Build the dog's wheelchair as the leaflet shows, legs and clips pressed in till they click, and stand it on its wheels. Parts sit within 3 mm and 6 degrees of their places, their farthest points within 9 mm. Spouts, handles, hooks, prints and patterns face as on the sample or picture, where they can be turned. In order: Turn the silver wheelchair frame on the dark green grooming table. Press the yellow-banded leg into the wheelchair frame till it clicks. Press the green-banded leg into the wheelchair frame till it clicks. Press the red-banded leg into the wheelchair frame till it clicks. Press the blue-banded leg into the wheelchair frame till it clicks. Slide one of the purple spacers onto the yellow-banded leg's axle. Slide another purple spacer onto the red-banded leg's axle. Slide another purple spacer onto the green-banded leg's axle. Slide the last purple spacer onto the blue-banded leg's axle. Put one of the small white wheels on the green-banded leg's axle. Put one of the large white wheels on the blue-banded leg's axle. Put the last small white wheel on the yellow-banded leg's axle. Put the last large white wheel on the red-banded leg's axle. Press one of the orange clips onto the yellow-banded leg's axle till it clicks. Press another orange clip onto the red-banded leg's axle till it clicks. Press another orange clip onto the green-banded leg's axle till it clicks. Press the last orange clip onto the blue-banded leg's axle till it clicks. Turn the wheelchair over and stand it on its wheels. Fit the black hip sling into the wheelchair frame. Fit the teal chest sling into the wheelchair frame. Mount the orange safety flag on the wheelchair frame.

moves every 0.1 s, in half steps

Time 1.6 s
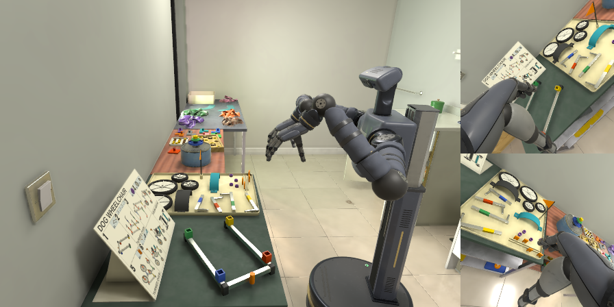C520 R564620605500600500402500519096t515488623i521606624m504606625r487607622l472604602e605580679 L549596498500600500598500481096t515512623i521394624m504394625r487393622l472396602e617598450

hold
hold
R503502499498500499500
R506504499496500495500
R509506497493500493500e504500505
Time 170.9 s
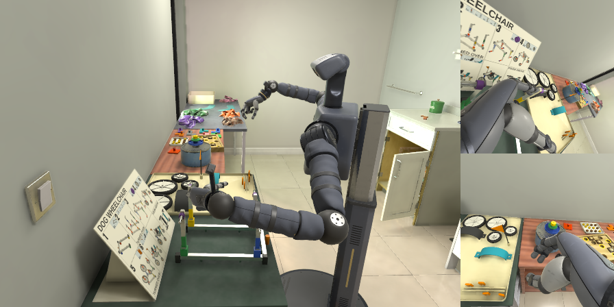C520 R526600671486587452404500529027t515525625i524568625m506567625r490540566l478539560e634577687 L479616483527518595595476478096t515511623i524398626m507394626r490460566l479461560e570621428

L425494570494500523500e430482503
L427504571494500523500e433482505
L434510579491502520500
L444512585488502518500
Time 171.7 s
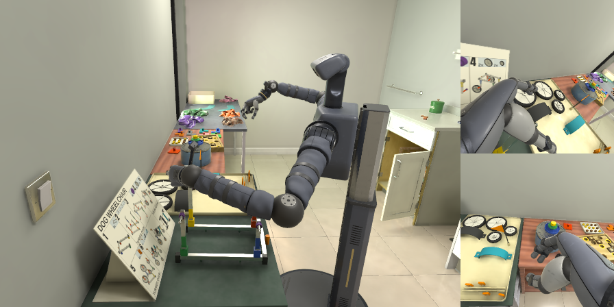C520 R526600671486587452404500529027t515525625i524568625m506567625r490540566l478539560e634577687 L458620519528546584595495471096t515512623i524395624m507394626r490460566l479461560e539611433

L488512599470514511500e431516552
L490514600470514511500
L492520601469514513500
L493524599469514513500
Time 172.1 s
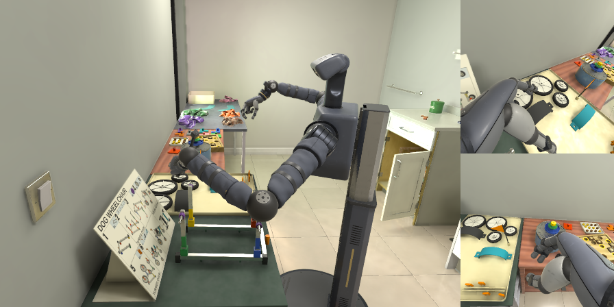C520 R526600671486587452404500529027t515525625i524568625m506567625r490540566l478539560e634577687 L456625540532567567592496460096t515512623i524395624m507394626r490460566l479461560e524615447

L493528599471514514500
L494534598470516516500
L492540596470516516500
L491544595473514515500
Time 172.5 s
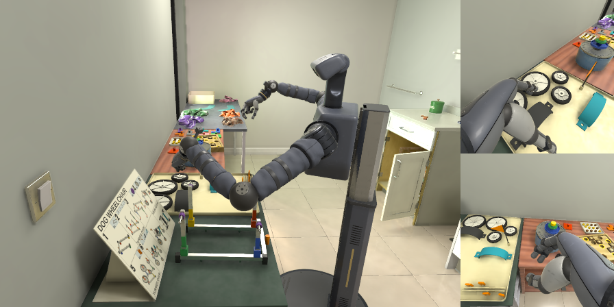C520 R526600671486587452404500529027t515525625i524568625m506567625r490540566l478539560e634577687 L454634561531583546587495450096t515512623i524395624m507394626r490460566l479461560e511617465

L493548592474512516500
L492552589475512519500
L491556588476512520500
L492558586476512520500
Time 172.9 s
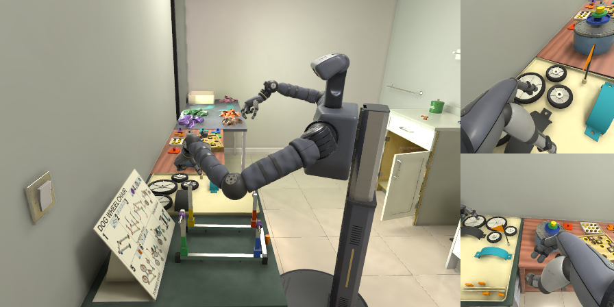C520 R526600671486587452404500529027t515525625i524568625m506567625r490540566l478539560e634577687 L451646581522594526582497443096t515512623i524395624m507394626r490460566l479461560e504619485

L490560585476510520500
L489562584478510521500
L488562581478510521500
L489562577480508523500
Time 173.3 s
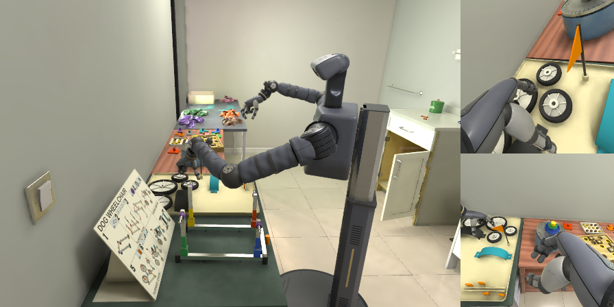C520 R526600671486587452404500529027t515525625i524568625m506567625r490540566l478539560e634577687 L448660598508599508577498437096t515512623i524395624m507394626r490460566l479461560e502619507

L490552564485506519500e505488574
L495534543489504512500e504486551
L495518521494502508500e502492528
Le502500508
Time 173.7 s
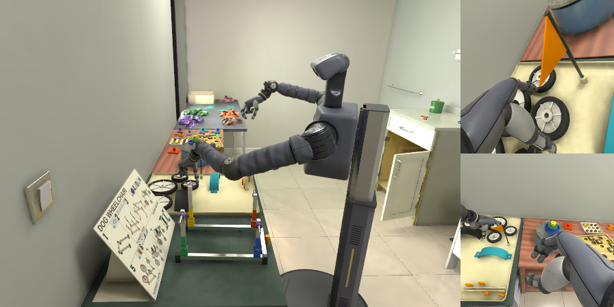C520 R526600671486587452404500529027t515525625i524568625m506567625r490540566l478539560e634577687 L447667606500600500576500434096t515512623i524395624m507394626r490460566l479461560e503616519

hold
hold
L501502498
L500510500
